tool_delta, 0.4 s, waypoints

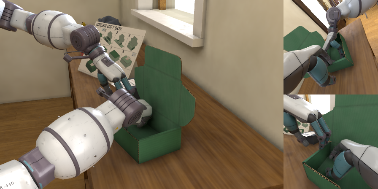R -42 510 952, -27 85 46, 71 -15 69, 38, tips 24 32 152, 30 91 154, 6 90 153. L -90 436 1020, 19 98 11, -74 8 66, 49, tips 21 -24 153, 30 -93 155, 6 -92 154. Base. Camera 535, 0 38 93, 100 1 0

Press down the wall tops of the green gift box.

R497498507501500501509t497492501i500500500m499502501 L501503515499500500499t500500500i500502500m500501500
